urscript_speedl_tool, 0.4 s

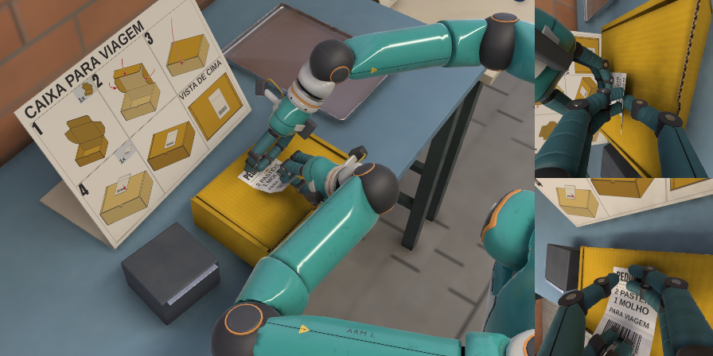R -18 911 760, -53 82 -21, 43 47 77, 10, tips 0 -15 146, 12 14 147, -12 10 145. L 48 899 715, -45 66 61, 53 74 -41, 0, tips 0 6 144, 12 -7 146, -12 -7 146. Base. Camera 1013, 0 78 62, 100 0 0

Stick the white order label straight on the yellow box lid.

speedl(in_tool([-0.006, 0.008, 0.015, 0.00, 0.00, 0.00]), a=5) # right
rq_move(227) # right
set_thumb([0.000, 0.000, 0.000]) # right
set_index([0.000, 0.000, 0.000]) # right
set_middle([0.000, 0.007, 0.000]) # right
speedl(in_tool([0.000, 0.000, 0.000, 0.00, 0.00, 0.00]), a=5) # left
rq_move(255) # left
set_thumb([0.000, 0.000, 0.000]) # left
set_index([0.000, 0.000, 0.000]) # left
set_middle([0.000, 0.000, 0.000]) # left
set_base([0.000, 0.000, 0.000])
